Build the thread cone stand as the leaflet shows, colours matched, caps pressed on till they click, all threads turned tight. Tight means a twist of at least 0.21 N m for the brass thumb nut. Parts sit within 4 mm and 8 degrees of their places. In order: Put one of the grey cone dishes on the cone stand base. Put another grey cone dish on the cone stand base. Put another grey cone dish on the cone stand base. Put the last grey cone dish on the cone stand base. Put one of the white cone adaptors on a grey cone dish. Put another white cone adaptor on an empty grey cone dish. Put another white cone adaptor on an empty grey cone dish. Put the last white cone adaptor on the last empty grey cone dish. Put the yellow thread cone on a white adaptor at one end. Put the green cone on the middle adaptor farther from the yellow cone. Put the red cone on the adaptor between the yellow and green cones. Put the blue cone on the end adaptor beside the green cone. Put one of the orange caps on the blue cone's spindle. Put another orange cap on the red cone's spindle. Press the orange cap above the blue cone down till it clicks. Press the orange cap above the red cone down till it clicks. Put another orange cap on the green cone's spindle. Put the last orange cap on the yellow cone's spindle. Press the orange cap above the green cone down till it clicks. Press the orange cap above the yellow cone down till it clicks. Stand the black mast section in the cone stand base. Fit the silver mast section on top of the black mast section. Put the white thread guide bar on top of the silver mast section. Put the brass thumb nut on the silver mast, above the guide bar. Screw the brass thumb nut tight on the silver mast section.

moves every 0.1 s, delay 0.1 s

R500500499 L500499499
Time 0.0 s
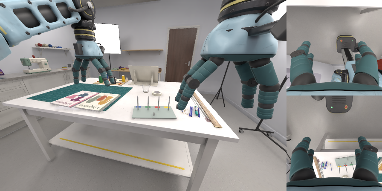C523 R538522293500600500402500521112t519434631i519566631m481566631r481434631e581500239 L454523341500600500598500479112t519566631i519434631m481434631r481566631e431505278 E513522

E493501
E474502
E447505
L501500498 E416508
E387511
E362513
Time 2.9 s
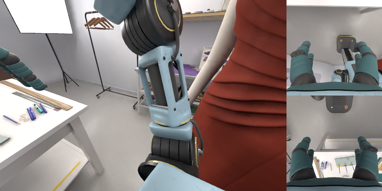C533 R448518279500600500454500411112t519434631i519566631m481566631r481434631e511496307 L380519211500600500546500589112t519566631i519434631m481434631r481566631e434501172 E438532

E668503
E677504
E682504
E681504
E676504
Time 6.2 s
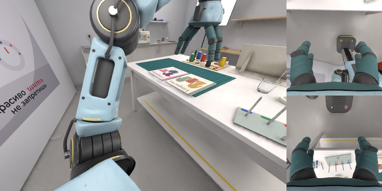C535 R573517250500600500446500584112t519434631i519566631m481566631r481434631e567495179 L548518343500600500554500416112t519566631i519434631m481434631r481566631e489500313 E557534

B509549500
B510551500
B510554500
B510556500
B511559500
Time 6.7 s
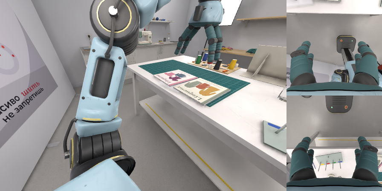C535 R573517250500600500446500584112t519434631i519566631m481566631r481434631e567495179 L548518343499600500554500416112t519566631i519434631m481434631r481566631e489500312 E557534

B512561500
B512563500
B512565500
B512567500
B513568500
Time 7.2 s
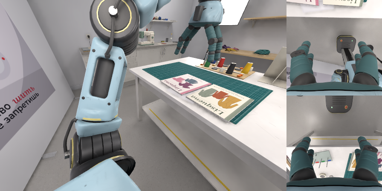C535 R573517250500600500446500584112t519434631i519566631m481566631r481434631e567495178 L548518343499600500554500416112t519566631i519434631m481434631r481566631e489500311 E557534

B513569500
B513571500
B513572500
B514573500
B514573500
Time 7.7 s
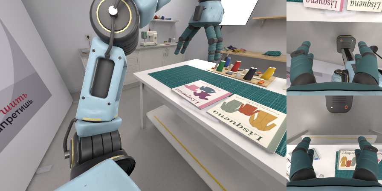C535 R573517250500600500446500584112t519434631i519566631m481566631r481434631e568495178 L548518343500600500554500416112t519566631i519434631m481434631r481566631e489500311 E557534

B514574500
B513574500
L499499499 B514575500
B514575500
B514574500
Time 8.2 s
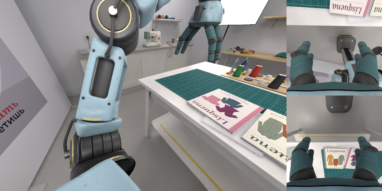C535 R573517250500600500446500584112t519434631i519566631m481566631r481434631e568495177 L548518343500600500554500416112t519566631i519434631m481434631r481566631e489500311 E557534

B514574500
B514574500
B513573500
B513572500
B513571500
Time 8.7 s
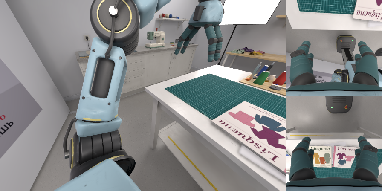C535 R573517250500600500446500584112t519434631i519566631m481566631r481434631e566495181 L548518343500600500554500416112t519566631i519434631m481434631r481566631e488500315 E557534

B513570500
B513568500
B513567500
B512565500
B512563500
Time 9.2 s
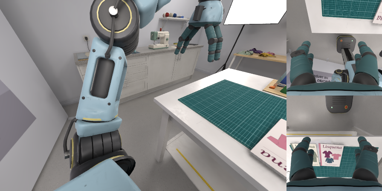C535 R573517250500600500446500584112t519434631i519566631m481566631r481434631e567495178 L548518343500600500554500416112t519566631i519434631m481434631r481566631e489500311 E557534

B511561500
B511560500
B511557500
B510555500
B509552500
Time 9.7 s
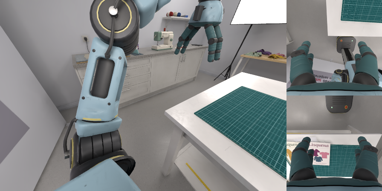C535 R573517250500600500446500584112t519434631i519566631m481566631r481434631e567495178 L548518343500600500554500416112t519566631i519434631m481434631r481566631e489500312 E557534

B509549500
B509546500
B508544500
B508541500
B507538500
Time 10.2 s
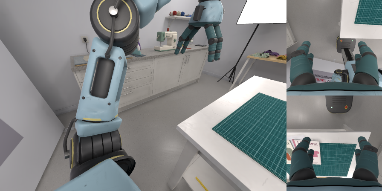C535 R573517250500600500446500584112t519434631i519566631m481566631r481434631e567495179 L548518343500600500554500416112t519566631i519434631m481434631r481566631e489500312 E557534

B507534500
B506531500
B505528500
R500500498 B504525499
B504521500
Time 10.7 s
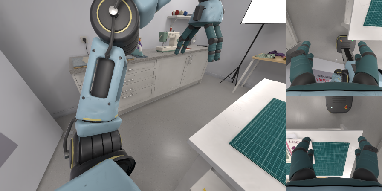C535 R573517250500600500446500584112t519434631i519566631m481566631r481434631e566495181 L548518343500600500554500416112t519566631i519434631m481434631r481566631e488500314 E557534

B503517500
B503513500
B502510500
B501507500
hold
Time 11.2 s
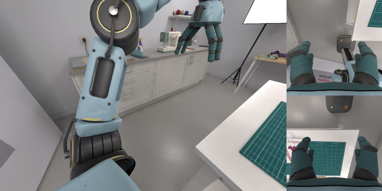C535 R573517250500600500446500584112t519434631i519566631m481566631r481434631e566495181 L548518343500600500554500416112t519566631i519434631m481434631r481566631e488500314 E557534

B500503497
B500506493
B500512486
B501518479
B501524472
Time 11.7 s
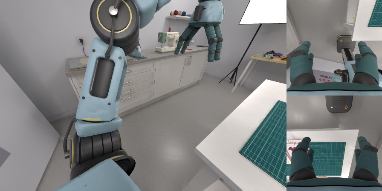C535 R573517250500600500446500584112t519434631i519566631m481566631r481434631e567495182 L548518343499600500554500416112t519566631i519434631m481434631r481566631e487501314 E557534

B501529466
B501534460
B502539455
B502544449
B502548444
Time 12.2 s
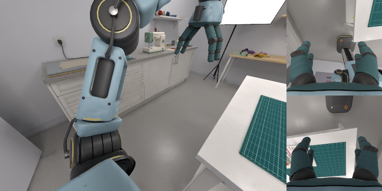C535 R573517250500600500446500584112t519434631i519566631m481566631r481434631e568495181 L548518343500600500554500416112t519566631i519434631m481434631r481566631e487501313 E557534

B503552439
B503555435
B504559430
B504562427
B505565424
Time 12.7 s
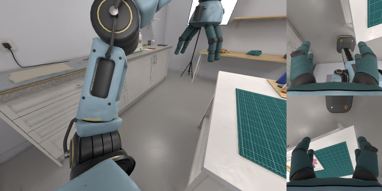C535 R574517250500600500446500584112t519434631i519566631m481566631r481434631e569495181 L548518343500600500554500416112t519566631i519434631m481434631r481566631e487501312 E557534

B505567421
B505569419
B505570417
B505571416
B506572415
